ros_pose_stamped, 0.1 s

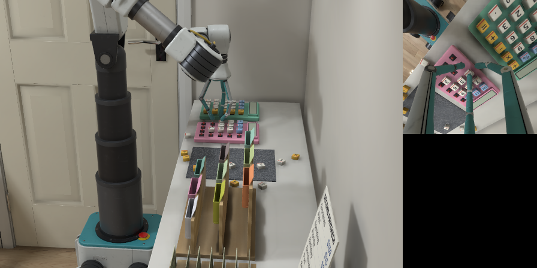R 353 94 44, 1 0 -100, 96 26 1, 28, tips 0 -21 200, 17 11 200, -18 9 198. Base. Camera 465 -1842 853, -8 91 -41, 100 9 0
pose: {position: {x: 0.3533, y: 0.0942, z: 0.0438}, orientation: {x: 0.607, y: 0.795, z: 0.002, w: 0.003}}
gripper: {position: 0.0279}
thumb: {thumb_x: 0.0000, thumb_y: -0.0209, thumb_z: 0.1998}
index: {index_x: 0.0174, index_y: 0.0106, index_z: 0.1995}
middle: {middle_x: -0.0176, middle_y: 0.0092, middle_z: 0.1976}
base: {forward: 0.0000, left: 0.0000, turn_left: 0.000}

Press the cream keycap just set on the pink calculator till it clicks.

pose: {position: {x: 0.3500, y: 0.0944, z: 0.0229}, orientation: {x: 0.606, y: 0.796, z: 0.001, w: 0.000}}
gripper: {position: 0.0292}
thumb: {thumb_x: 0.0000, thumb_y: -0.0210, thumb_z: 0.1997}
index: {index_x: 0.0176, index_y: 0.0106, index_z: 0.1995}
middle: {middle_x: -0.0179, middle_y: 0.0108, middle_z: 0.1996}
base: {forward: 0.0000, left: 0.0001, turn_left: 0.000}
